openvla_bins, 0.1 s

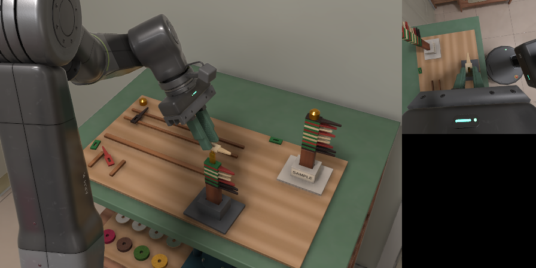R 16 13 910, 43 82 38, -54 57 -62, 16. Base. Camera 1655, -4 -75 -66

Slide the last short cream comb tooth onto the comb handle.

128 129 129 128 128 128 0 128 128 128
